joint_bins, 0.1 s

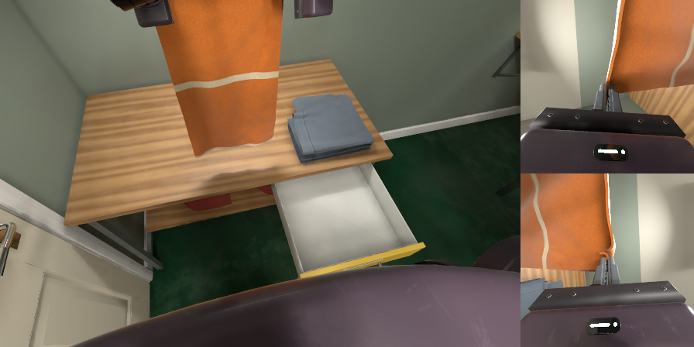R joints 129 61 -118 109 -32 -10 37, 647 -194 1363, 85 34 -41, 44 -1 90, 3. L joints 132 17 -113 97 -63 -25 78, 647 28 1382, 90 1 -43, -43 1 -90, 3. Torso joints 878. Base. Head -14 57. Camera 115 -23 1575, 53 -13 -84, -25 -97 0

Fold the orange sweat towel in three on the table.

129 129 128 129 128 128 128 6 129 128 128 129 127 128 129 4 128 141 131 128 128 128
